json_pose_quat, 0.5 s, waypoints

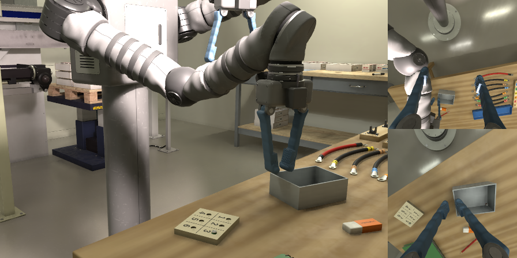R 643 -213 74, 0 0 -100, 47 88 0, 18. L 416 -12 266, 0 0 -100, 49 87 0, 124. Camera 931 -880 299, -58 79 -22, 80 60 1
{"right": {"position": [0.643, -0.213, 0.074], "rotation": [0.002, -0.240, -0.971, 0.002], "gripper": 0.018}, "left": {"position": [0.416, -0.012, 0.266], "rotation": [0.000, -0.255, -0.967, 0.001], "gripper": 0.124}}

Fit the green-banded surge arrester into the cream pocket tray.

{"right": {"position": [0.655, -0.210, 0.042], "rotation": [0.002, -0.244, -0.970, 0.002]}}
